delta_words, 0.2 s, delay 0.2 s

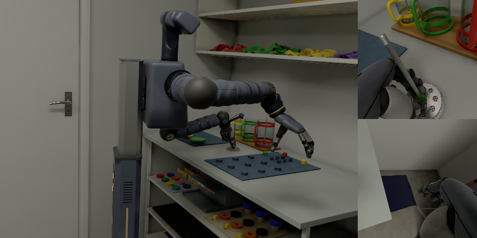R 400 324 1236, 0 100 0, 96 0 -29, 96, tips 15 -12 123, 21 106 124, 4 106 125, -13 107 122, -28 104 102. L 347 533 2109, 35 94 -1, -4 1 -100, 8, tips 14 -36 123, 24 -59 125, 6 -59 125, -10 -40 63, -21 -39 57. Base. Camera 565, 1 19 98, 100 -5 0

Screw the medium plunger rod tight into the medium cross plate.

R right 0 L down 4 away 1 cw 10 close 8t503484495i498510497m500509496r500500495l501499497 B500500500
